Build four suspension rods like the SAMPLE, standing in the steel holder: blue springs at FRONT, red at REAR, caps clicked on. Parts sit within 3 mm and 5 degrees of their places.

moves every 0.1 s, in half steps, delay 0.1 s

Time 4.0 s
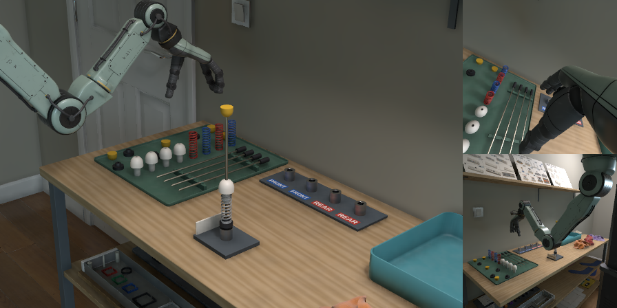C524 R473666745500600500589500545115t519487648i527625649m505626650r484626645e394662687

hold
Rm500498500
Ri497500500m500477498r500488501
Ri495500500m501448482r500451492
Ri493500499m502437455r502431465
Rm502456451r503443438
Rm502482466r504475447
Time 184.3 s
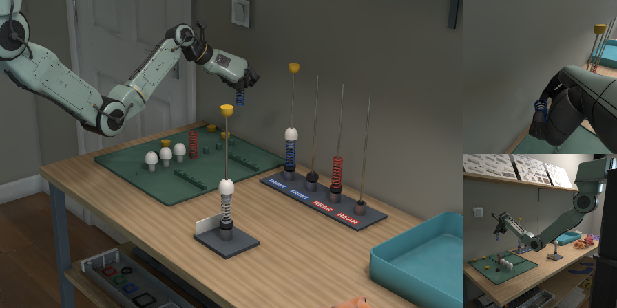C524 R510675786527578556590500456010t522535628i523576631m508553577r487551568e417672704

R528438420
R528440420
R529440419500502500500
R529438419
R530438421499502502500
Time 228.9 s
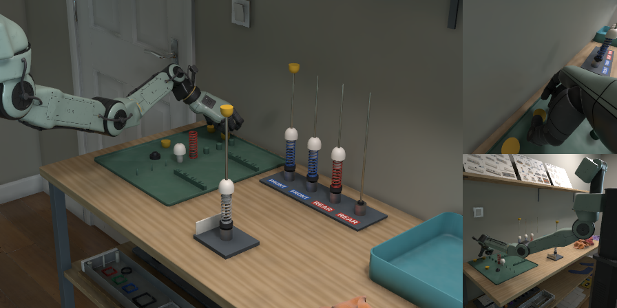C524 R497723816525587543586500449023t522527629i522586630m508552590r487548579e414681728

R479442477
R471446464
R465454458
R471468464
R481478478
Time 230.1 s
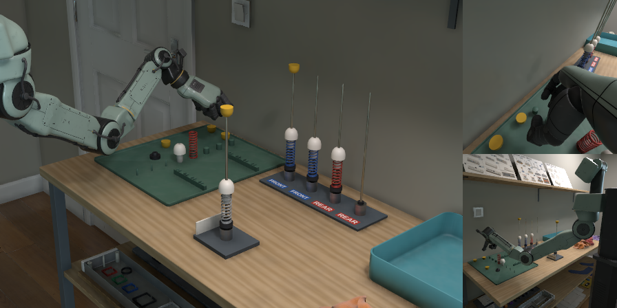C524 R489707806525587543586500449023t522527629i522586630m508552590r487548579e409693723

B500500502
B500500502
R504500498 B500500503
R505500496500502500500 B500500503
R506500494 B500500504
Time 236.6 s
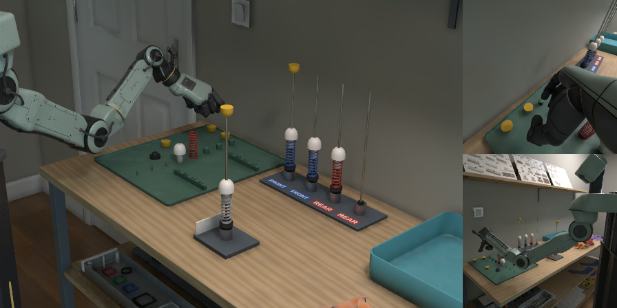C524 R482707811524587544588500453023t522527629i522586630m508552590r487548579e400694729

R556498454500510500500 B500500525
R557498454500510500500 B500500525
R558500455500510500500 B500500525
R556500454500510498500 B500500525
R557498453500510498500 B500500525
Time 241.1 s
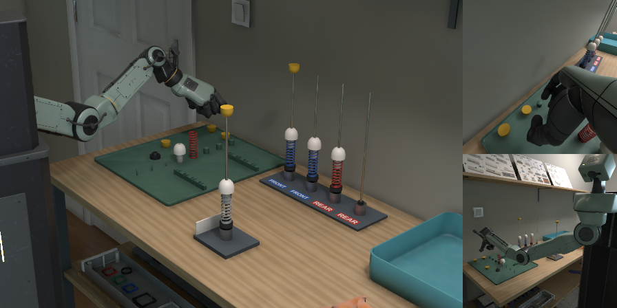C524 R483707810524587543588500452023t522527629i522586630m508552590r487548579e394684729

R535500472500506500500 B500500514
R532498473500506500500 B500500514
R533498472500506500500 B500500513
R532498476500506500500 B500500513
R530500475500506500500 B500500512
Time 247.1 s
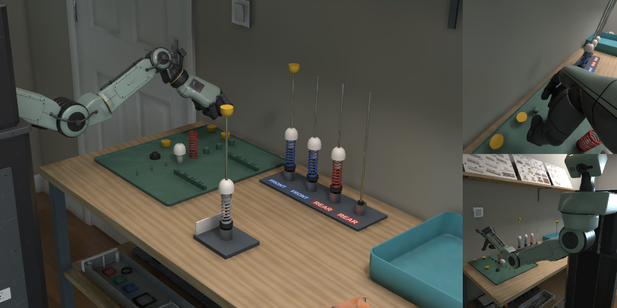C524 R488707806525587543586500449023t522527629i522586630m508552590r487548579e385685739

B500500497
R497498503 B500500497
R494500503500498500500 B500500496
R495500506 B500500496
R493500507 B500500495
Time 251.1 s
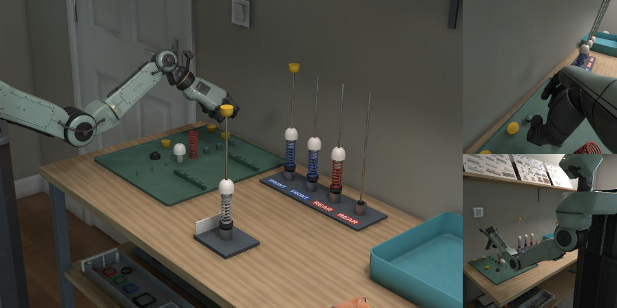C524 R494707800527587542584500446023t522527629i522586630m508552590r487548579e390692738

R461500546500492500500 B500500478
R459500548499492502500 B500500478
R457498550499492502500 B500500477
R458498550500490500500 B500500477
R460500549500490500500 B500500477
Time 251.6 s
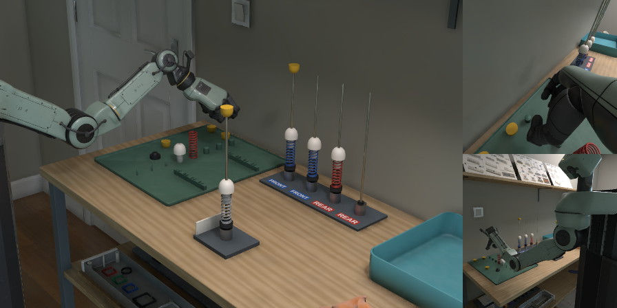C524 R494707799527587541584500445023t522527629i522586630m508552590r487548579e391694738

R458500551500490500500 B500500476
R457500552500490500500 B500500476
R456500552502490500500 B500500476
R455500552502490500500 B500500476
R457500551500492500500 B500500476
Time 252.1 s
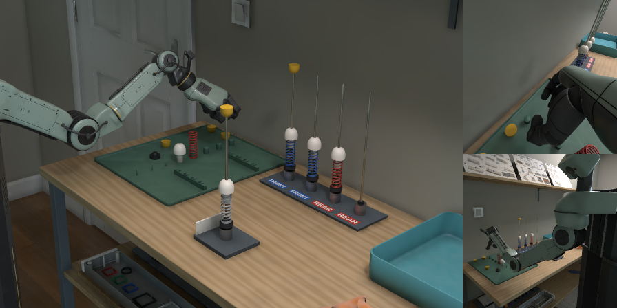C524 R495707799527587541584499446023t522527629i522586630m508552590r487548579e392695737

R455500554500490500500 B500500476
R454500554500490500500 B500500476
R456500553500490500500 B500500475
R457498554500490502500 B500500475
R456498553500490502500 B500500475
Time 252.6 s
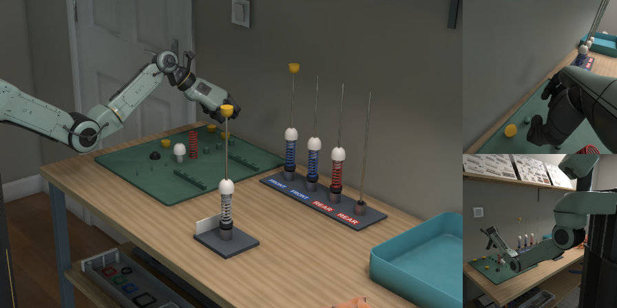C524 R495707798528587541584499445023t522527629i522586630m508552590r487548579e393697737

R455498556500490500500 B500500475
R454500556500490500500 B500500475
R453500555502490500500 B500500476
R454500556502490500500 B500500475
R455500555500490500500 B500500475
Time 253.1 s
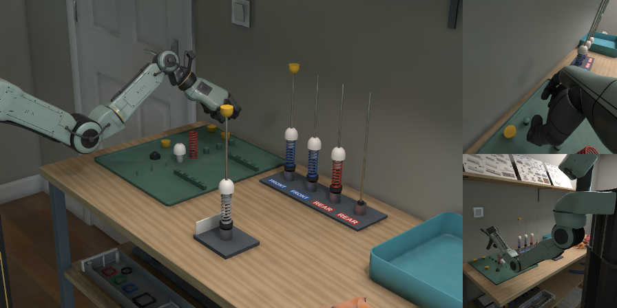C524 R495707798528587541583500445023t522527629i522586630m508552590r487548579e394697737

R456500554500490500500 B500500475
R453502555500490500500 B500500475
R454500556500490502500 B500500475
R455500555500490502500 B500500475
R454500556500490500500 B500500476
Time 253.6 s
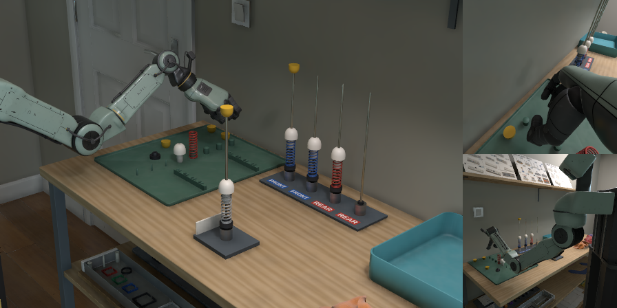C524 R496707798528587541583500445023t522527629i522586630m508552590r487548579e395698737

R453500555500490500500 B500500476
R454498556500490500500 B500500475
R457498554500490500500 B500500475
R458500553500490500500 B500500476
R456500553500490500500 B500500476
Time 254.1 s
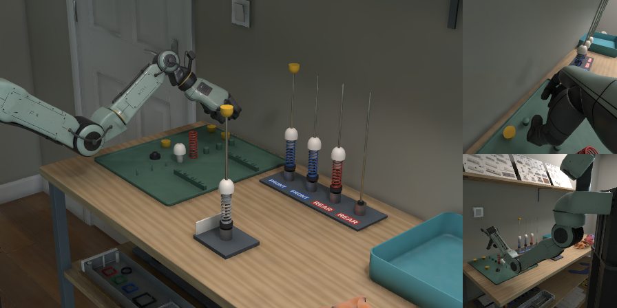C524 R496707798528587541583499444023t522527629i522586630m508552590r487548579e396699737

R453500554500490500500 B500500476
R454500555501490502500 B500500476
R457500554501490502500 B500500477
R457500552500490500500 B500500477
R456500554502490499500 B500500477
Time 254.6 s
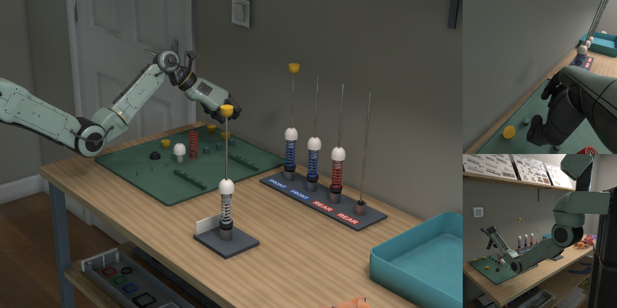C524 R496707798527587541583500444023t522527629i522586630m508552590r487548579e397700736

R458500550502490499500 B500500477
R458500549500490500500 B500500477
R459500550500490500500 B500500477
R460500550500490500500 B500500478
R459500552501490502500 B500500479
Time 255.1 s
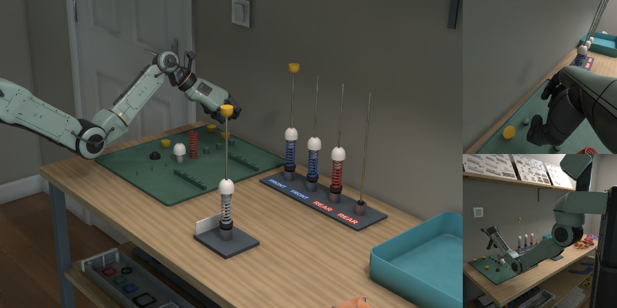C524 R496707797528587541583499445023t522527629i522586630m508552590r487548579e397701735

R459500551501492502500 B500500479
R461498549500492500500 B500500479
R461500548500492500500 B500500479
R462500546500492500500 B500500479
R463500546500490500500 B500500480
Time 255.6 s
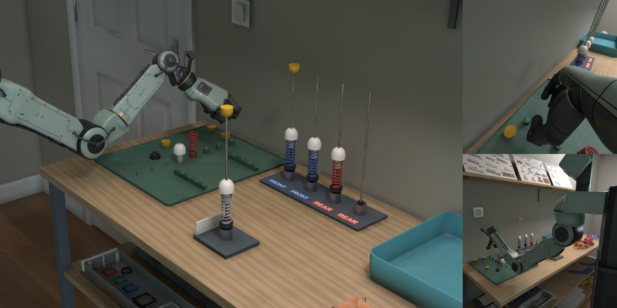C524 R495707798528587541583500445023t522527629i522586630m508552590r487548579e398701735

R463500545500490500500 B500500481
R461500545500492500500 B500500481
R463498544501492502500 B500500481
R466498541501492502500 B500500481
R467500542500492500500 B500500482
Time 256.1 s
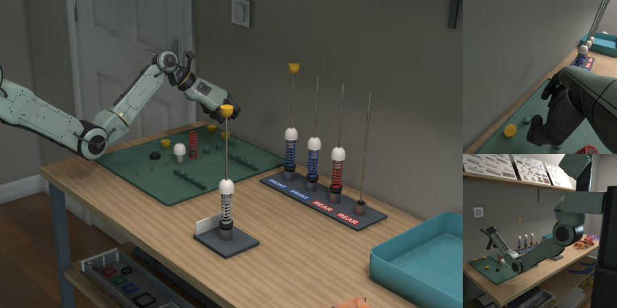C524 R495707798527587541584500445023t522527629i522586630m508552590r487548579e398701735

R465500542500494500500 B500500483
R466500542500494500500 B500500483
R468500539500492500500 B500500483
R470500538500492500500 B500500484
R470500537500494500500 B500500484
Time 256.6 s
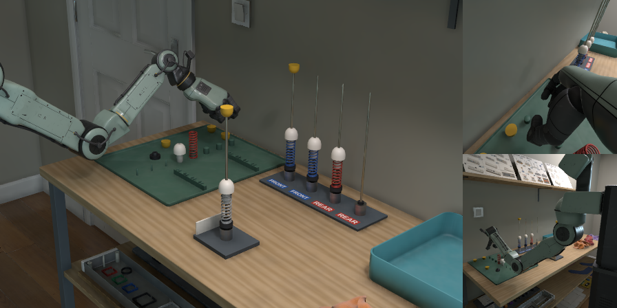C524 R495707799527587541584500445023t522527629i522586630m508552590r487548579e399701735

R470498537500494500500 B500500485
R471500535500494500500 B500500485
R473500534501494502500 B500500486
R474500531501494502500 B500500486
R473498533500492500500 B500500487
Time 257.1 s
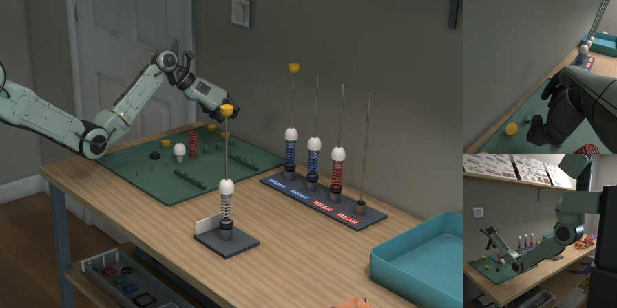C524 R494707799527587541584500445023t522527629i522586630m508552590r487548579e399701735

R474500532500494500500 B500500487
R476500528500496500500 B500500488
R477500528500494500500 B500500489
R477500528500494500500 B500500489
R479500527500496500500 B500500489
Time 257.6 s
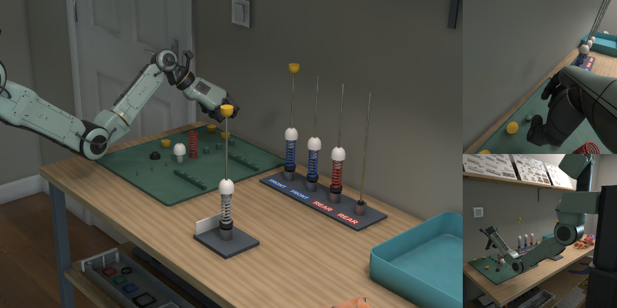C524 R494707800527587541584500446023t522527629i522586630m508552590r487548579e399701735

R481500523500496500500 B500500490
R482500522500496500500 B500500491
R481500524500496500500 B500500492
R481498521500496500500 B500500492
R484498518500496500500 B500500492
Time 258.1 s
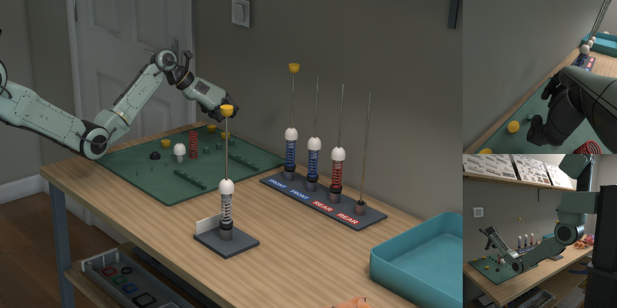C524 R493707800527587541584500446023t522527629i522586630m508552590r487548579e399701735

R487500515500496500500 B500500493
R486500517 B500500494
R486500517501496501500 B500500494
R489500514 B500500495
R492500511500498500500 B500500496
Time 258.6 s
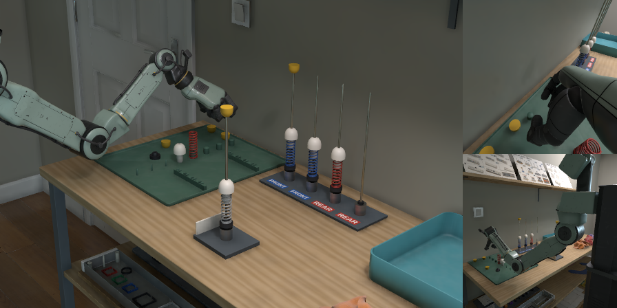C524 R492707801526587542585500447023t522527629i522586630m508552590r487548579e399701735

R490500513 B500500496
R490500510500498500500 B500500497
R493500507 B500500498
R494500506 B500500498
R494498506501498499500
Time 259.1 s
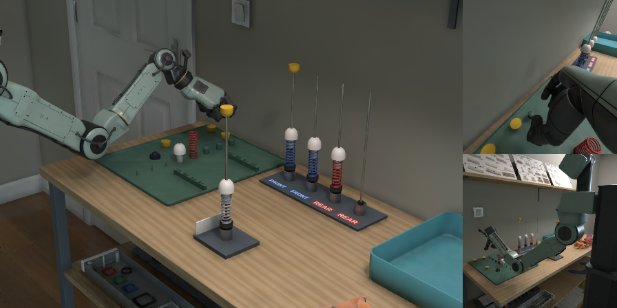C524 R492707802526587542585500447023t522527629i522586630m508552590r487548579e399701735

R496500504
R496500504
R496500504
hold
hold
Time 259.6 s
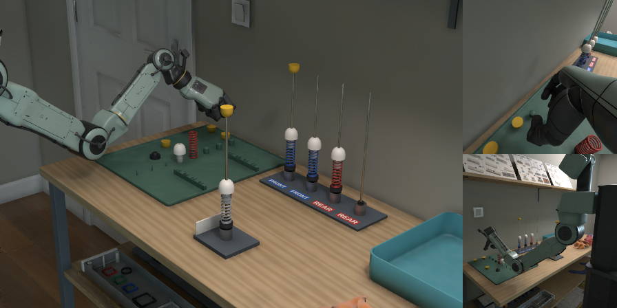C524 R491707803526587542585500448023t522527629i522586630m508552590r487548579e398701735

hold
R503508506497500503500
R506518514493500504500
R512532525489502506500
R518544533486502509500
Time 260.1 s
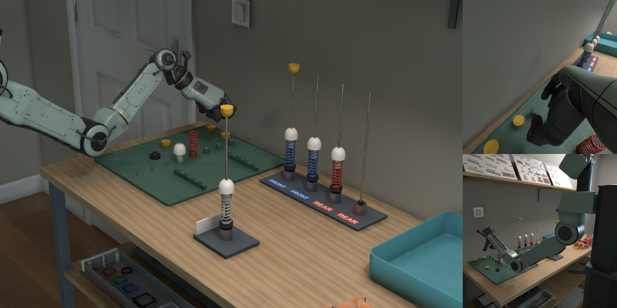C524 R492710805524589539585500447023t522527629i522586630m508552590r487548579e399700736

R518544536486502509500
R515538531487502507500
R512534525489502509500
R512530525490502507500
R510526521492502506500
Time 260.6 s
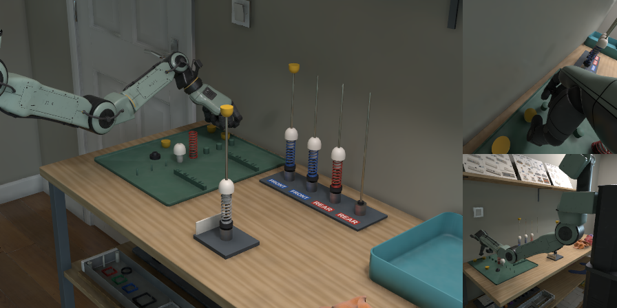C524 R496722813517595527584500446023t522527629i522586630m508552590r487548579e404686745

R506518514494500503500
R503508506497500500500
hold
hold
hold
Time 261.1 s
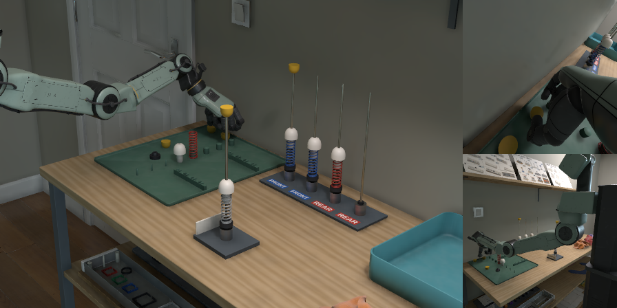C524 R497725816516596523584500445023t522527629i522586630m508552590r487548579e406676749

R500508500
R500516500
R500526500
R500530500
R500528500
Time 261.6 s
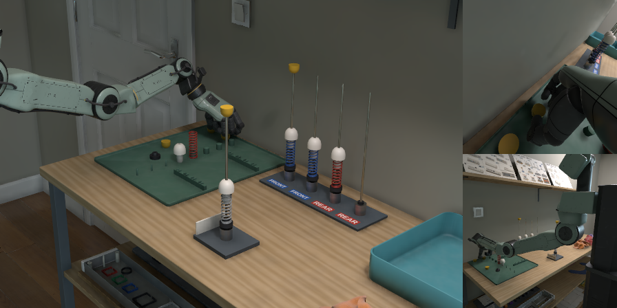C524 R497730816515596523584500445023t522527629i522586630m508552590r487548579e406677749

R500520500
hold
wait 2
R500502500t500502499i500499500
Rt500505499i500495500
Rt500505500
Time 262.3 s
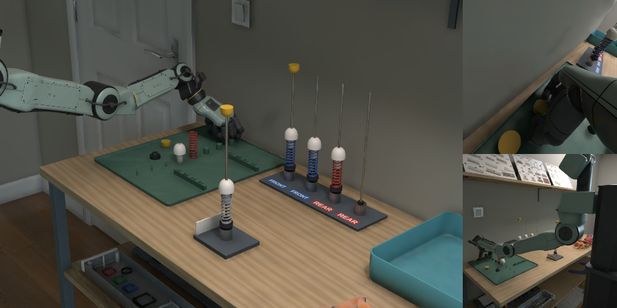C524 R497733816516596523584499445023t522527629i522585630m508552590r487548579e406677749

Ri500495500
Ri500495500
Rt500502500i501495500
Rt500501500i500500501
Rt501504498i501495498m500500498r500500499
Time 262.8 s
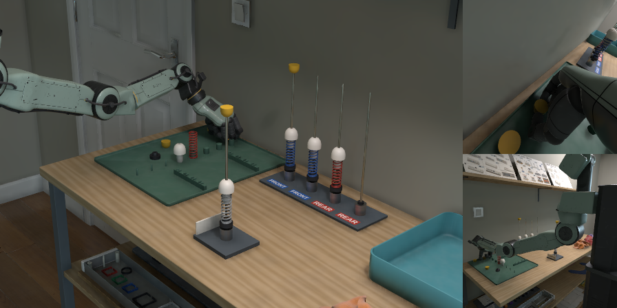C524 R497733816516596523584499445014t522532629i523578631m508552590r487548579e406676749

Rt501511495i502488494m500499496r500500496
Rt502516493i503483491
R500500500m500500496r500500496
R500488500t501513496i502487495m500500496r500500497
R500472497t501511497i502488496m500500496r500500497
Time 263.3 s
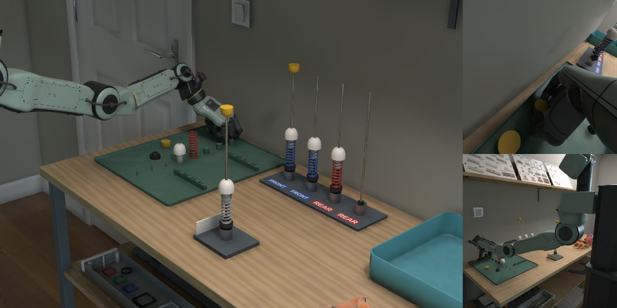C524 R497733816516596523584499445011t523534628i524576629m508552586r487548575e406677749

R502452486t501510497i502489496m500500496r500500497
R506438470t501507498i502492497m500500496r500501497
R510442452500498500500t501509496i502490495m500500496r500501497
R514452436t501511495i502488494m500500497r500501497
R515454426499498501500t501514494i502485493m500501498r499501498
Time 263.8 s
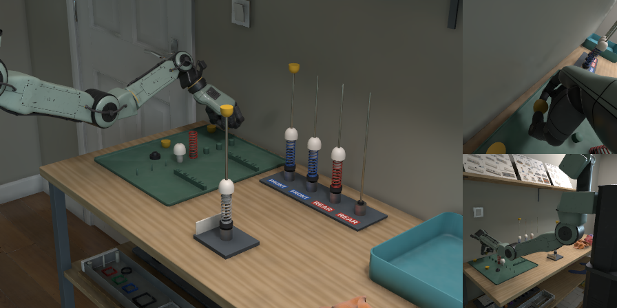C524 R498720809516596523584499446011t523534629i524577631m508552579r487549570e406683745

R518448417t502515493i503484492m500501498r499501498
R519444410500498500500t501517493i503482492m500502498r500502499
R520442409500496500500t502517493
R520442409
R520440409499498501500i503483491
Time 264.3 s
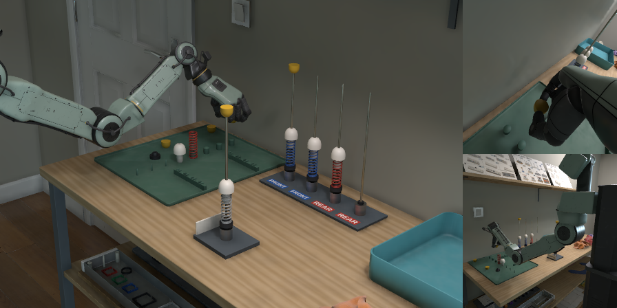C524 R503707789515596524585500447011t522535628i523576630m508554576r486551567e410692734

R519442408499498501500
R519442408
R520442409499498501500
R520442409
R522442410500498500500
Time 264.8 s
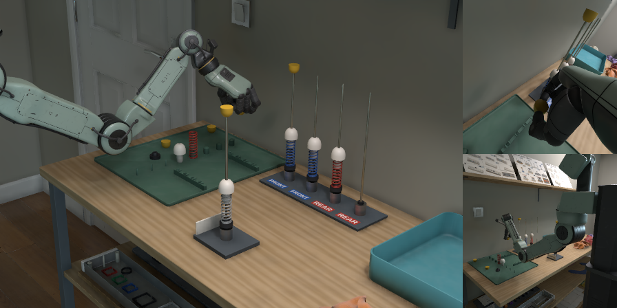C524 R509689761514596524586500450011t522535628i523576630m508554575r487552567e418692723

R525440413500496500500
R529438414t502515494i503484492
R536438418499498501500t502513495i503485493
R545438424t501512495i502487494
R553438429500498500500t501507497i502491496r500500499
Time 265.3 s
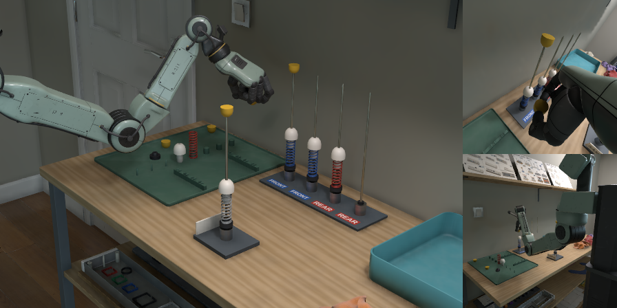C524 R517672737513596524588500452012t523535629i523576630m508554575r487552567e429684712

R561438436
R568438443499498499500
R574440451500496497500t501509497i502488495
R575444461t501511496i502487494r500500501
R574448468t501514494i503485492
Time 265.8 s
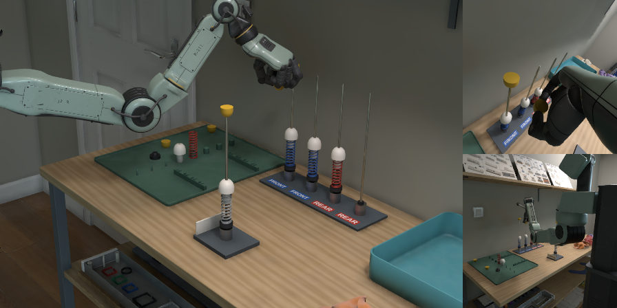C524 R535655720512596524589500455012t523534629i524577631m508554575r487552567e442664701

R566456480500500497500t501516493i503483491
R559464487500498497500t501517493i502482491
R549472492
R537480493
R523488497
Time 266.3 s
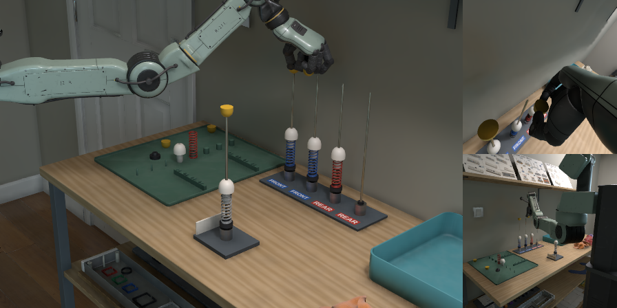C524 R551645715511596525590501456011t522535628i523576630m508554575r487552568e447638696

R510494501
Rt502515494i503484493
Rt501510496i502488495r500500499
Rt501506498i501492497m500500499
R504500507
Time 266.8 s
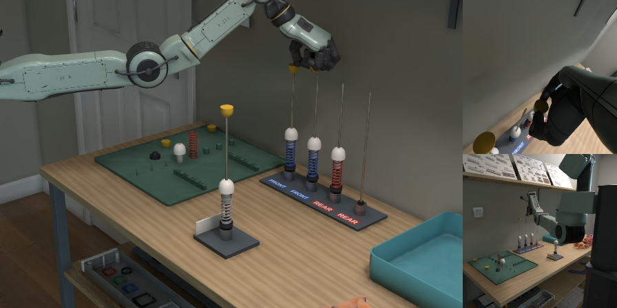C524 R556642714512596525590500456012t522534629i523577630m508554575r487552567e447634696

R509502517m501500500
R511504527t501507497m500500501
R512506528
R510508521
R505514510t501509496i502489495r500500501
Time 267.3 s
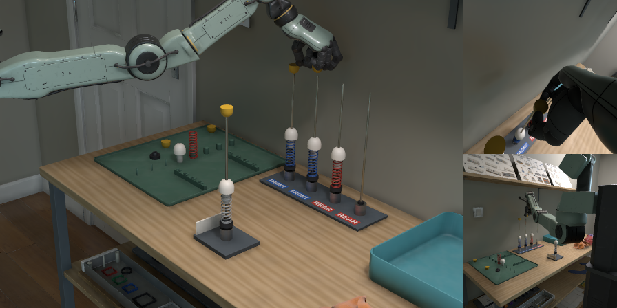C524 R558643719512596525590500456012t523534629i523577631m508554575r487552567e447628698

R501518501t501508497i502490496
R500518500t500507497i501491496
R500518500
R500516500
R500516500
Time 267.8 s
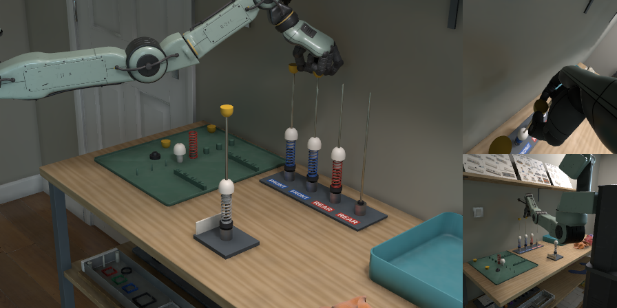C524 R559648720513596525590500456012t523534629i523577631m508554575r487552568e447632699

R500516500
R500512500
Rt501508497i502489495
Rt501510497i502488495
Rt501512496i503486494
Rt501514494i503485493
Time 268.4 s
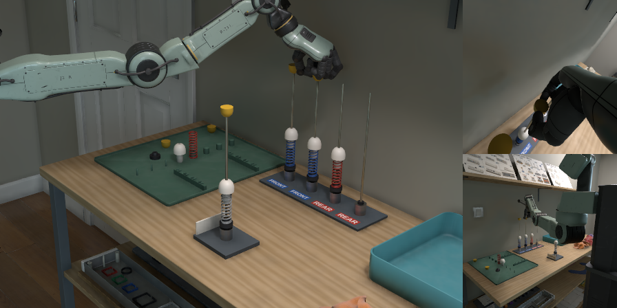C524 R559650720513596525590499456012t523534628i524577630m508554575r487552568e447635699

R500504500t501517493i503482491
R500496500
R501488501i503483492
R500482500t501513495i502486494r500500499
R499480499i503486494
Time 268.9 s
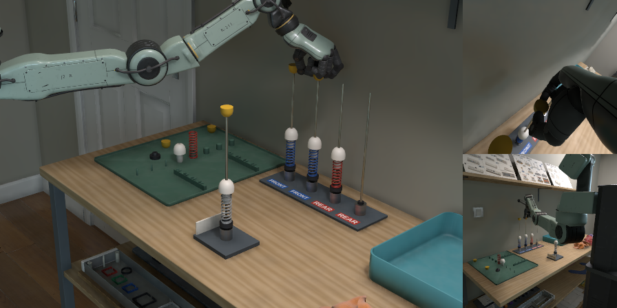C524 R559649720512596525590500456012t522535628i523576630m508554575r487552568e447633699

Rt502512495
Rt501508497i502490496m500500499
Rt501506497i501491496
hold
Rm500500501
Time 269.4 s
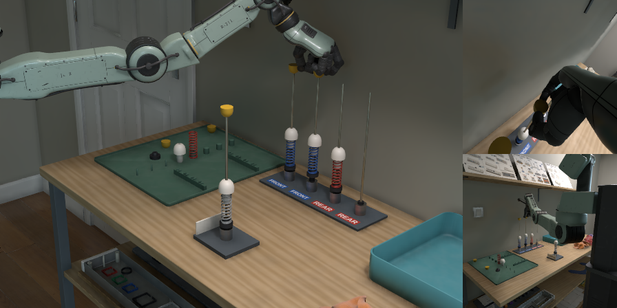C524 R559648720512596525590500456012t523534629i524577630m508554575r487552567e447631699

hold
hold
hold
R499504501
R499508501
R500512500
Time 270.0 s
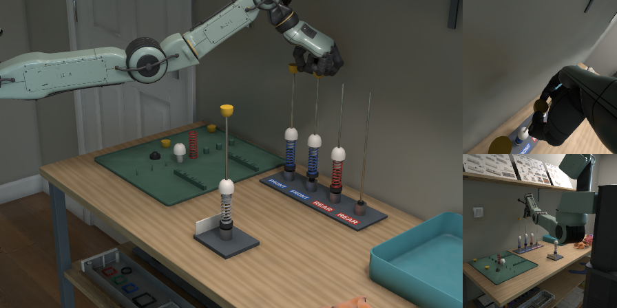C524 R559648720513596525590500456012t523534629i524577630m508554576r487552567e447632699

R499510499
R499506499
hold
Rt501508497i502489495r500500501
Rt501510496i502488494
Rt501509497i502490496
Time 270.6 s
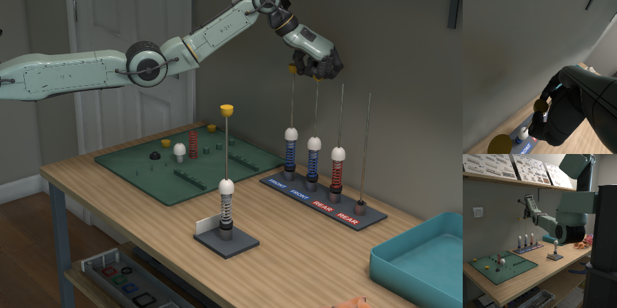C524 R559650720513596525590500456012t523534629i524577630m508554576r487552567e447634699

Rt500503499i500497499r500500499
Rt500499500i500500501r500500499
Ri500501500
Rt500499500
Rt500499499i500501499
Rt500496500i499503499
Rt500492500i499507500m500499504r500498504
Ri499507500m500498508r500497507
Rt499498500i499504500m500498509r500498509
